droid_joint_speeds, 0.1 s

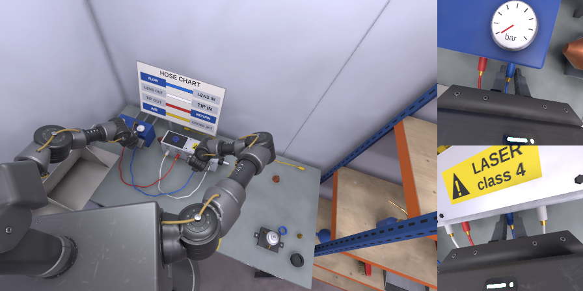R joints 73 47 -113 111 -46 -44 -6, 493 -312 57, 42 -3 -91, -48 -86 -19, 15. L joints 78 -8 -119 52 -48 -15 -57, 660 -4 57, 42 -4 -91, -48 -86 -19, 19. Torso joints 889. Base. Camera -24 -244 1063, 52 -17 -84, -17 -98 9

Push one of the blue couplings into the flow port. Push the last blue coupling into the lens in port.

[-0.01, 0.00, 0.00, -0.04, 0.03, 0.03, -0.04, 0.73, -0.02, -0.03, -0.01, -0.08, 0.01, 0.04, -0.03, 0.73, 0.000, 0.000, 0.000, 0.00]
